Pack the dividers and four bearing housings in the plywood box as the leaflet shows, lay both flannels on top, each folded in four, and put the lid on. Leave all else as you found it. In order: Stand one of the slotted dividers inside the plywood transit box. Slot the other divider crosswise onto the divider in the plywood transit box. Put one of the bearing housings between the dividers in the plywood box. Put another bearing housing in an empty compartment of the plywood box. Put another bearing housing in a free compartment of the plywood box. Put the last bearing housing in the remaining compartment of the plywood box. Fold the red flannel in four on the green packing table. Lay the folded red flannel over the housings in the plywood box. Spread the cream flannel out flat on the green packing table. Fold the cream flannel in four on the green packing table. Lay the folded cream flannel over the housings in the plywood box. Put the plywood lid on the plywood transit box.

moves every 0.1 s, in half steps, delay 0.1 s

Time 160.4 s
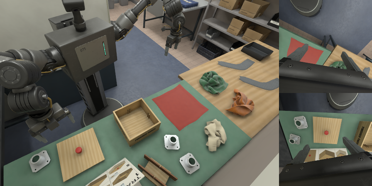C550 R424638311500600500568501573110e364555326 L565638463500600500568500573110e539556520

hold
R500494500 L500494500
R500482500e500482500 L500482500e500482500
R500464500e500464500 L500462500e500464500
R499446502e499448502 L500446500e498448499
R497442501e499446504 L499442502e496446499
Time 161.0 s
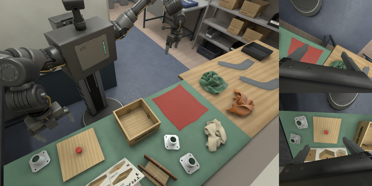C550 R424634311500600500568501573110e364552326 L565634463500600500568500573110e538553519

R500444500e499448504 L499444502e496448499
R500450500e500452500 L499450502e500452500
R500454500e501452498 L500454500e500454500
R500460500e500456496 L501462498e504456500
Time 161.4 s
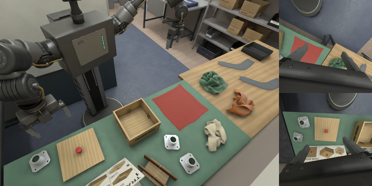C550 R424623311500600500568500573110e364540326 L565623464500600500568500573110e538541519

R500476500e500468494 L500476500e506468500
hold
hold
hold
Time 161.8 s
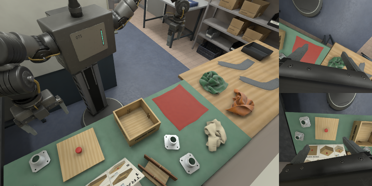C550 R424619311500600500568501573110e364536325 L565619464500600500568500573110e539537520

hold
hold
B501500502
B504500511
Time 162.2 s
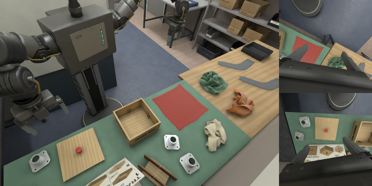C550 R424619311500600500568501573110e364536325 L565619464500600500568500573110e539537520

B510500526
R504500500 B517501544
L506502502 B522501558
R511500500 B526502567
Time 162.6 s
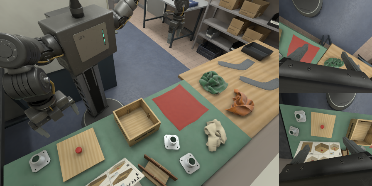C550 R440619310500600500562500579110e375536320 L566618473500600500562500579110e537537525

B528502572
L499500504 B529502574
B528502571
B525502563
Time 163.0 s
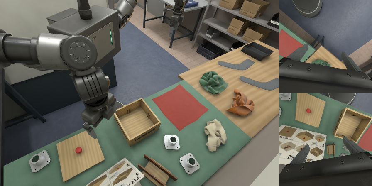C550 R484619312500600500542501591110e422536307 L569619501500600500542500591110e527538546

B520501552
L500500500 B514501536
R494498500 L496498499 B508500519
L495496496
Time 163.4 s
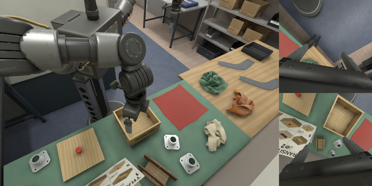C550 R504619317499600499532501595110e442536305 L569619514500600500532500595110e522538554

R491500496 L496496494
hold
hold
hold
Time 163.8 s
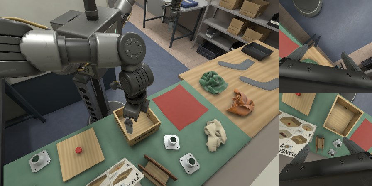C550 R503619317500600500532500595110e443536305 L568618513500600500532500595110e521537554

hold
hold
hold
hold
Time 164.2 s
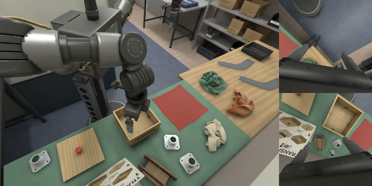C550 R504619317500600499532501595110e443536305 L568619514500600500532500595110e521537554

hold
hold
hold
R498498499
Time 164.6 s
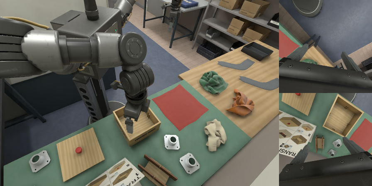C550 R504619317500600499532501595110e443536305 L568619514500600500532500595110e521537554

R496498494501502498500
R494494489501504498500
R491492485500506496500
R489490480500506496500e473498498
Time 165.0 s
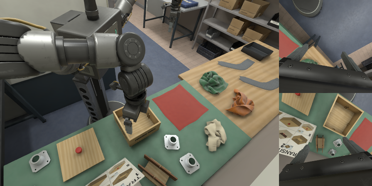C550 R503618315501600500534500594110e441537304 L568619514500600500532500595110e521537554

R484488476500508494500e465498497
R479486472502510494500e457500495
R476484469503512493500e449506492
R473486465504512491500e445508491
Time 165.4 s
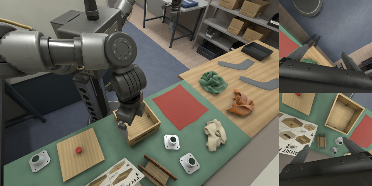C550 R500616311505600500538498592110e436537304 L568619514500600500532500595110e521537554

R470486462503514488500e437512490
R468488461505514487500e434516488
R466492462505516487500e431524489
R463494463508516486500e429528489
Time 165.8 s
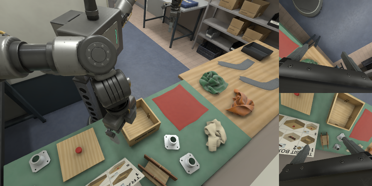C550 R494613303514599503547491588110e421540301 L568619514500600500532500595110e521537554

R462498465510516487500e430534487
R465500469510514485500e431542485
R466508471513512484500e432550486
R471512475513512484500e435556485
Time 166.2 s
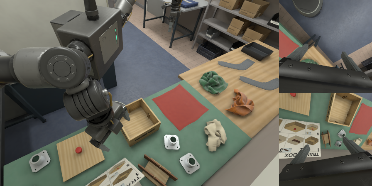C550 R487613297524597508554480582110e408548298 L568619514500600500532500595110e521537554

R476518479516510483500e440562484
R482522486518508483500e447570481
R490526494518506483500e456576480
R497528501519502484500e465580479
